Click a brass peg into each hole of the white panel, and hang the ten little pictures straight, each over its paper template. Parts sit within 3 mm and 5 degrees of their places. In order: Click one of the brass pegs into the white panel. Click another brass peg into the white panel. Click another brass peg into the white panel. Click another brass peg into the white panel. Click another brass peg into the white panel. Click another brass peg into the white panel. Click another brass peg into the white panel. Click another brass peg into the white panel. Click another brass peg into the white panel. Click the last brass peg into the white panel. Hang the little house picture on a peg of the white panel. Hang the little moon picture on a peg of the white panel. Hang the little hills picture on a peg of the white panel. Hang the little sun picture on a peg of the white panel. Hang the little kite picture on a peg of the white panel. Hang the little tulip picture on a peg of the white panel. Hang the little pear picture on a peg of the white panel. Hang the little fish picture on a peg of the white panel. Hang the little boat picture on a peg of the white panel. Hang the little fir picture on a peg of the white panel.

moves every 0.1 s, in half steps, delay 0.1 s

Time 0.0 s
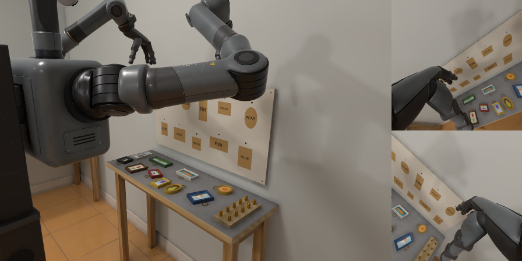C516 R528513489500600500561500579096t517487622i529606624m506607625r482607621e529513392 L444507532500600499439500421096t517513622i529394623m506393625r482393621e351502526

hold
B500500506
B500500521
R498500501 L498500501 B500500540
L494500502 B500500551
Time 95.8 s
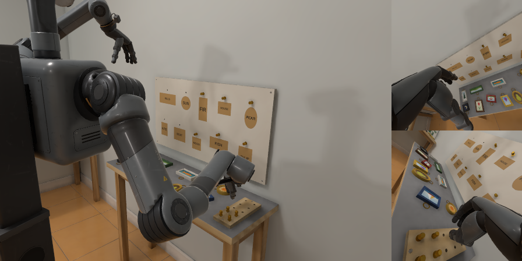C516 R539630473512596525490476597017t517530623i525563624m506563624r487541566e487585366 L423507538500600500452500412096t517513622i529394623m506393625r482393621e332502517

R521534475483512515500
R513532483488508511500
R504520492
R502506499
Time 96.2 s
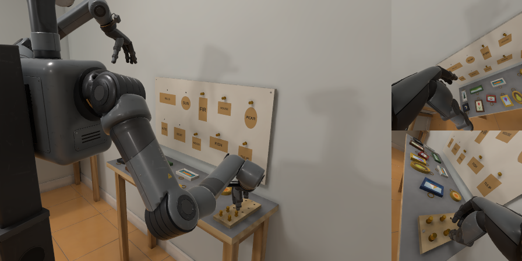C516 R543637466500599512502488599017t517530623i525563624m506563624r487541566e490584367 L423507538500600500452500412096t517513622i529394623m506393625r482393621e332502517

hold
hold
hold
R494510499
R492522499
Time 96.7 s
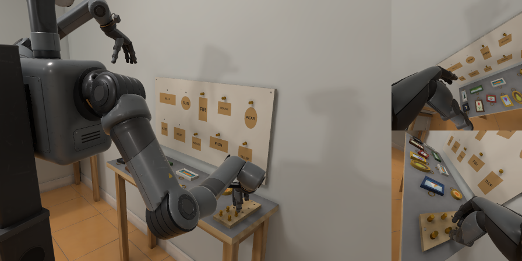C516 R543638466500599511502489599017t517530623i525563624m506563624r487541566e491584368 L423507538500600500452500412096t517513622i529394623m506393625r482393621e332502517

R493526498
R496524498
R500514500
hold
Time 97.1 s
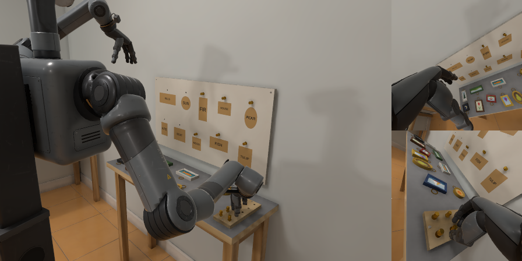C516 R542643466500599511502489599017t517530623i525563624m506563624r487541566e489585368 L423507538500600500452500412096t517513622i529394623m506393625r482393621e332502517

hold
Rt500502500i500498500m500498500
Rt500504500i500496500m500496500
Ri500496500m500496500
Rt500504500i500495500m500495500
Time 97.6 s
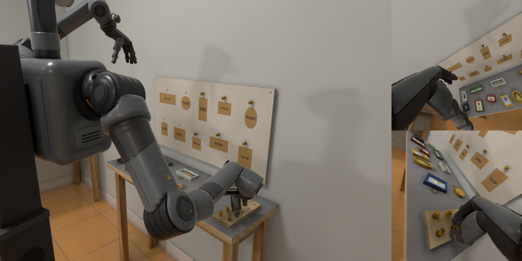C516 R542644466500599511502489599012t517533623i525561625m506561624r487541566e489585368 L423507538500600500452500412096t517513622i529394623m506393625r482393621e332502517

Rt500503500i500495500m500495500
Rt499503500i500495500m500495500
Rt499499500i499495500m500501500
Rt501508498i500496499m500496498
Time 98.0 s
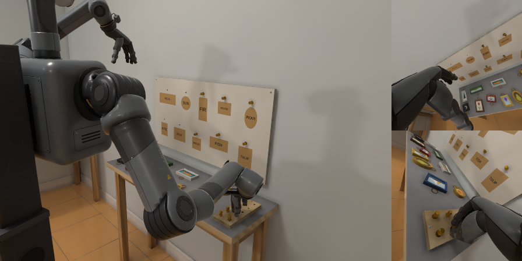C516 R542644466500599511502489599006t517534624i524556625m506557625r487541566e489585368 L423507538500600500452500412096t517513622i529394623m506393625r482393621e332502517

Rt503526490i499489495m500488494r500500498
Rt504532485i499486493m500485492r500500497
Ri499486493
Ri499484493m500484491r500500497
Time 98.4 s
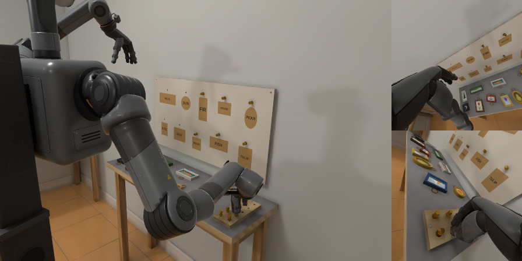C516 R542644466500599511502489599001t517538623i524555624m506556624r487541564e489585368 L423507538500600500452500412096t517513622i529394623m506393625r482393621e332502517

Rt503528487r500500497
Rm500483491
Rr500500497
R500498500
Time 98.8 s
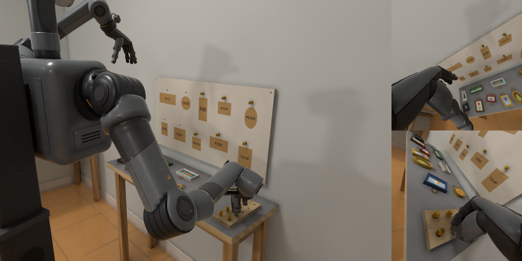C516 R542644466500599511502489599001t518538623i524555624m506556624r487541561e489585368 L423507538500600500452500412096t517513622i529394623m506393625r482393621e332502517

R500484500
R500466500r500501498
R498454501502498499500
R494450505502496496500e499496491
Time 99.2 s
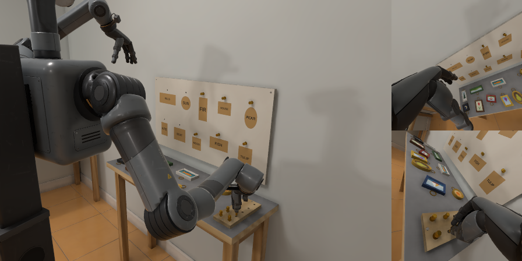C516 R542639466500599511502489599001t518538623i524555624m506556624r487541558e490584368 L423507538500600500452500412096t517513622i529394623m506393625r482393621e332502517

R483446517510492490500r500501499
R474442532517488485500
R466442545520484480500
R460444554521482477500
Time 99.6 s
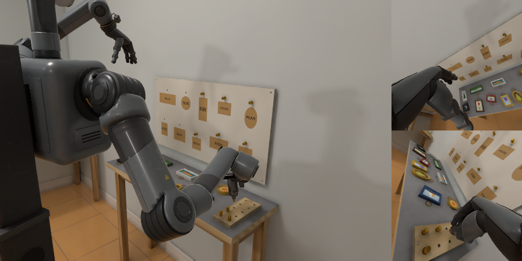C516 R538626471508598520493480598001t518538623i524555624m506556624r486542557e489584365 L423507538500600500452500412096t517513622i529394623m506393625r482393621e332502517

R456442559520484476500
R453440564520486476500
R452442567518486477500
R451444568516486478500e495518534
